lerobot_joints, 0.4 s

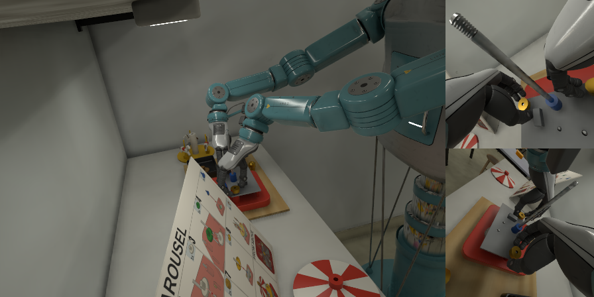R joints 65 15 -47 40 81 -72 -71, 598 -138 879, 0 0 -100, 19 98 0, 31, tips 15 24 124, 24 70 125, 6 70 125. L joints 72 -9 -86 49 30 -82 96, 587 -14 880, 0 0 -100, -86 -51 0, 31, tips 16 -24 124, 24 -70 126, 6 -70 125. Torso joints 347. Base. Camera 624 678 1338, -3 -90 -44, -99 9 -13
{"right_j1.pos": 64.9, "right_j2.pos": 14.5, "right_j3.pos": -46.9, "right_j4.pos": 39.8, "right_j5.pos": 80.6, "right_j6.pos": -71.7, "right_j7.pos": -71.1, "right_grip.pos": 33, "right_thumb_x.pos": 15.2, "right_thumb_y.pos": 23.6, "right_thumb_z.pos": 124.4, "right_index_x.pos": 24.4, "right_index_y.pos": 69.6, "right_index_z.pos": 125.0, "right_middle_x.pos": 6.4, "right_middle_y.pos": 70.0, "right_middle_z.pos": 125.0, "left_j1.pos": 72.3, "left_j2.pos": -9.1, "left_j3.pos": -86.3, "left_j4.pos": 48.6, "left_j5.pos": 30.3, "left_j6.pos": -82.1, "left_j7.pos": 95.7, "left_grip.pos": 33, "left_thumb_x.pos": 15.7, "left_thumb_y.pos": -23.6, "left_thumb_z.pos": 124.4, "left_index_x.pos": 24.1, "left_index_y.pos": -69.7, "left_index_z.pos": 125.7, "left_middle_x.pos": 5.9, "left_middle_y.pos": -69.9, "left_middle_z.pos": 124.9, "t1.pos": 346.6, "forward.pos": 0.0, "left.pos": 0.0, "turn_left.pos": 0.0}

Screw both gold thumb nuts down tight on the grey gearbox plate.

{"right_j1.pos": 64.9, "right_j2.pos": 14.6, "right_j3.pos": -47.0, "right_j4.pos": 40.4, "right_j5.pos": 80.3, "right_j6.pos": -71.8, "right_j7.pos": -70.4, "right_grip.pos": 19, "right_thumb_x.pos": 15.2, "right_thumb_y.pos": 32.7, "right_thumb_z.pos": 124.4, "right_index_x.pos": 23.9, "right_index_y.pos": 61.7, "right_index_z.pos": 125.0, "right_middle_x.pos": 6.4, "right_middle_y.pos": 61.6, "right_middle_z.pos": 124.9, "left_j1.pos": 73.3, "left_j2.pos": -8.9, "left_j3.pos": -88.2, "left_j4.pos": 48.9, "left_j5.pos": 32.4, "left_j6.pos": -81.8, "left_j7.pos": 96.6, "left_grip.pos": 19, "left_thumb_x.pos": 15.1, "left_thumb_y.pos": -32.6, "left_thumb_z.pos": 124.4, "left_index_x.pos": 24.0, "left_index_y.pos": -59.5, "left_index_z.pos": 125.7, "left_middle_x.pos": 5.9, "left_middle_y.pos": -61.9, "left_middle_z.pos": 125.9, "t1.pos": 345.6, "forward.pos": 0.0, "left.pos": 0.1, "turn_left.pos": 0.0}
